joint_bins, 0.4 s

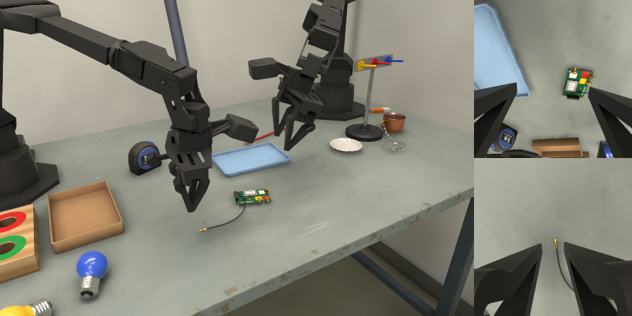R joints 39 28 81 0 72 -40, 427 -172 68, -1 -1 -100, -98 19 1, 20. L joints 47 27 76 20 70 -67, 363 54 108, -14 -32 -94, 95 -31 -4, 66. Camera 901 -327 394, -79 41 -45, 47 88 -4

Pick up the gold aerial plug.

133 141 125 129 119 124 55 128 128 128 128 128 128 255
